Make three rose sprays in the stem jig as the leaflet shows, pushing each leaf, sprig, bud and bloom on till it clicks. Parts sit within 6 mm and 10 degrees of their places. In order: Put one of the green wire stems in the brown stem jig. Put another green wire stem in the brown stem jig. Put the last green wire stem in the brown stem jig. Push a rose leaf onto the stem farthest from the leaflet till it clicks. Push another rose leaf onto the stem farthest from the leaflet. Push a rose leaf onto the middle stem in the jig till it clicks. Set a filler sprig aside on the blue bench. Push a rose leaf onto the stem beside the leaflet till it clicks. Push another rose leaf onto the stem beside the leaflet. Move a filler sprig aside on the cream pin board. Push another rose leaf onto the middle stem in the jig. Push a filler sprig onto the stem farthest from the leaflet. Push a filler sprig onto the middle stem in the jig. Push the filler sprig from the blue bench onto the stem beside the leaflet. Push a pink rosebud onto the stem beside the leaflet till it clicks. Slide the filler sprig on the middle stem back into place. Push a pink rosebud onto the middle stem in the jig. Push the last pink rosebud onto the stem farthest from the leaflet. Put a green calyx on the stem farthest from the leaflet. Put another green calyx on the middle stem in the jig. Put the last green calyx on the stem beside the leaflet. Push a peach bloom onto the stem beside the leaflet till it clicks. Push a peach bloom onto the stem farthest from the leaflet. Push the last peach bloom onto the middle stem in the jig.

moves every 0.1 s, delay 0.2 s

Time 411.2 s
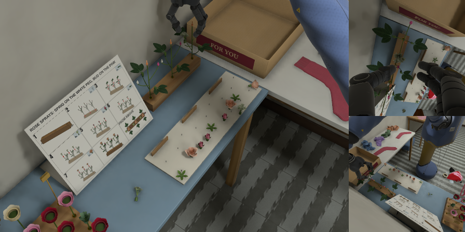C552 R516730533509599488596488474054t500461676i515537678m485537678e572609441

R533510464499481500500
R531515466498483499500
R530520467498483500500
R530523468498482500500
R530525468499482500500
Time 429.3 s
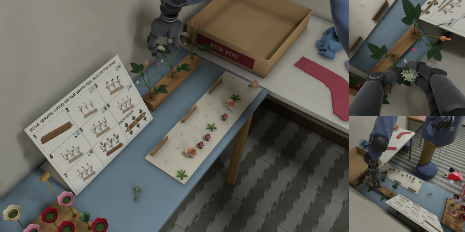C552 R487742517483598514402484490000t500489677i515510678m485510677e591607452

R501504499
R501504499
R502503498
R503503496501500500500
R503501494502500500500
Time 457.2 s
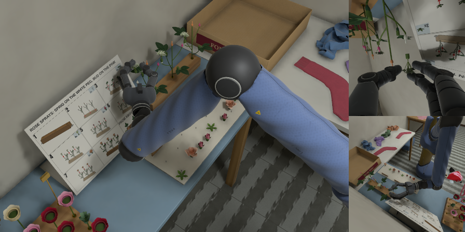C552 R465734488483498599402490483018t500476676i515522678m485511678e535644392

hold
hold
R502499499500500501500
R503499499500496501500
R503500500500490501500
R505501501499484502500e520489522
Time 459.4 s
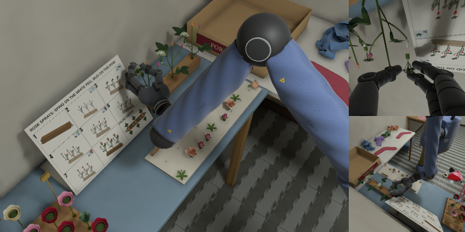C552 R466736487451497587414485451018t500476676i515522678m485511678e552637411

R502501492501500498500
R503502493500500498500
R503503496
R502504498
R501505499
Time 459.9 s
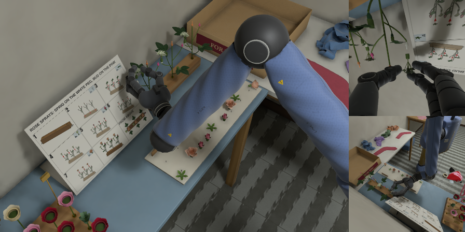C552 R467738485451498587414488451018t500476676i515522678m485511678e551637409

R501504499
R501503499501500500500
R502502498
R502502496501500500500
R503501494502500500500
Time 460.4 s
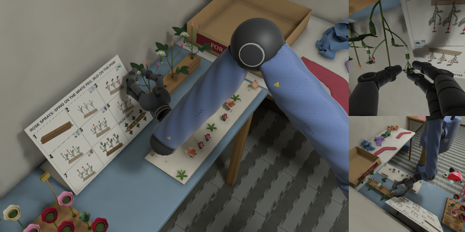C552 R467741484451498587414489451018t500476676i515522678m485511678e548639409

R503500493
R504500493502500500500
R505499495
R504499497
hold
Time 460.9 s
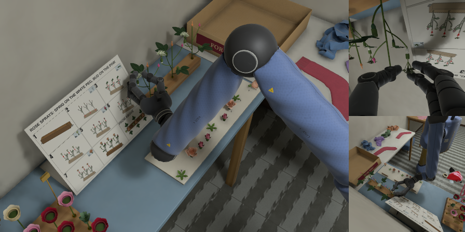C552 R468742482451496587414490451018t500476676i515522678m485511678e545641406

hold
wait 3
R502497499
hold
R503496500
R504497501
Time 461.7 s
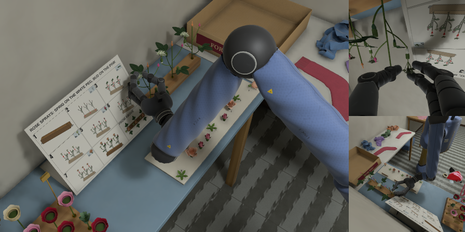C552 R468742482451495587414490451018t500476676i515522678m485511678e545641406

R505497501
hold
R503498500
hold
hold
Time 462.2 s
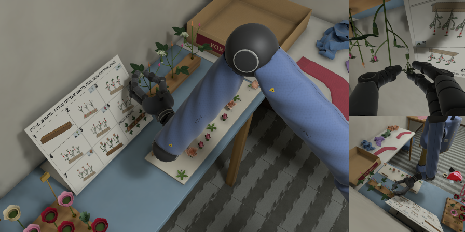C552 R470741482451495587414490451018t500476676i515522678m485511678e546641407

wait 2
R500498499
R499498498
R499499497
R499500497
hold
R500500499
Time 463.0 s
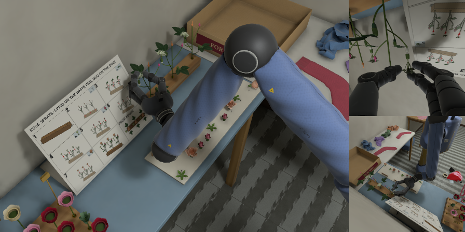C552 R469742482451495587414490451018t500476676i515522678m485511678e545641406

hold
hold
hold
R502499499
R502501499
R502501500499500501500
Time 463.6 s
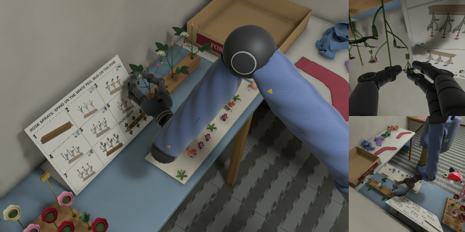C552 R468742482451495587414490451018t500476676i515522678m485511678e545642406

R502500501498500502500e500503504
R502499501496500499500
R500499501495500495500
R499499499500500493500i500496499m500497499
R499500497506500494500t500504499
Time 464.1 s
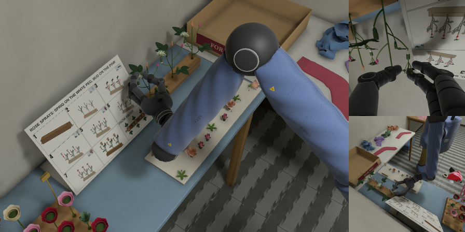C552 R468743482451501587413490451018t500476676i515522678m485511679e549639409

R500501495509500499500
R502502496508500504500e461525470
R504501497505500507500e462523463
R505500498500500509500t500504499e477515477
R505499502495500508500e499501500
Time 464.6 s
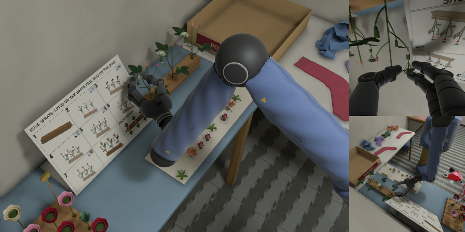C552 R468743481451490587413493450017t500476676i515521678m485511679e537646397

R504498505491500504500e521485518
R502498503492500499500e524483520
R500499499499500495500i500495498m500496498
R499500497504500494500
R499500497
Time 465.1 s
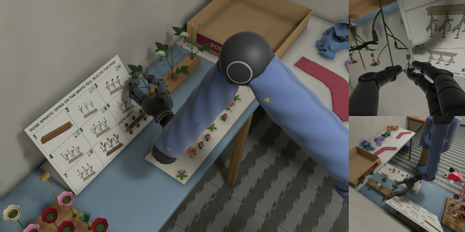C552 R469743482451496587414487451017t500477676i515521678m485511679e542641400

hold
hold
hold
hold
R501499499
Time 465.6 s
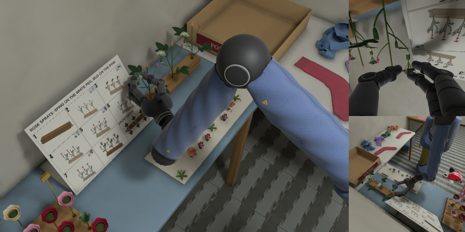C552 R468743482451495587413491451017t500477676i515521677m485511678e540642399

R501498499
R502496500
R502495500
R502495499i500497499
R501495498t500503499m500497499
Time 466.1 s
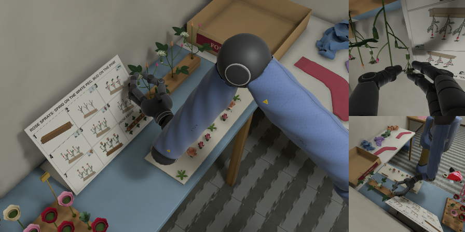C552 R468743482451495587413491451017t500477676i515521677m485511678e541641399

R501496499
hold
hold
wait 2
R502501499
R502504499
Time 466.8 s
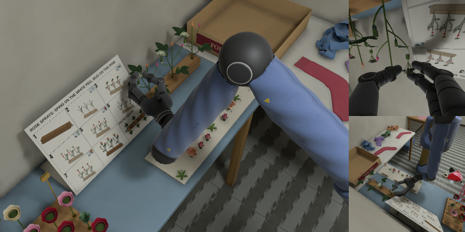C552 R468742482451495587413491451017t500476676i515521677m485511678e542640399

R502504500498500503500
R502501501496500504500
R502500502494500499500e518489515
R499500502493500492500t500504499
R498501499500500490500m500496499e512497515
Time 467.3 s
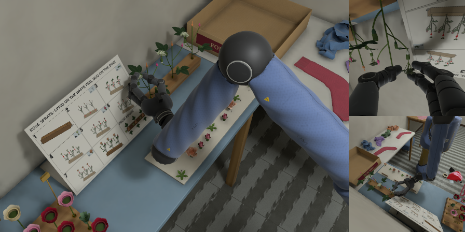C552 R468743482451499587414487451017t500477676i515521677m485511679e544639402

R499503496509499491500i500496499
R500504495512499497500
R502504496510500504500t500504499e457535474
R504503499507500509500e457534467
R506502500500499512500e472524477
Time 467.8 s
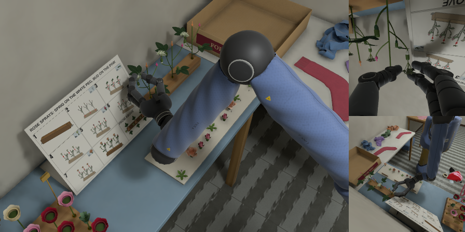C552 R468744481451491587413498450017t500477676i515520677m485512679e538644398

R507501502494500512500e494507496
R507500504490501507500m500494497e515488514
R504500505488500500500e533474526
R501500502493500495500e529481528
R500501498502500492500e509503522
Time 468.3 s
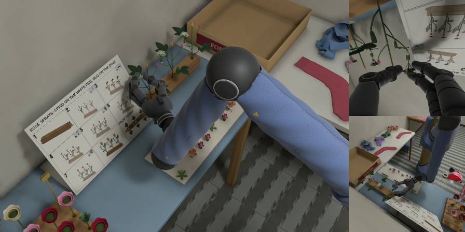C552 R469744482451495587415482451016t500478676i515521677m485512679e539642396

R498502496506500493500m500494498e497513514
Re495511508
hold
hold
hold
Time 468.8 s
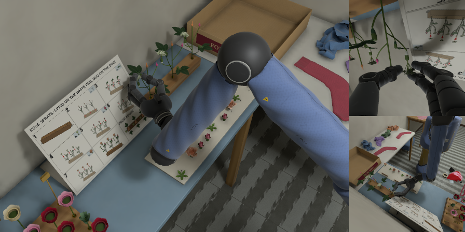C552 R468743481451495587414490451016t500478676i515520677m485512679e541642402

hold
R503500500
R503499500
R503497500
R502496500
R502495500
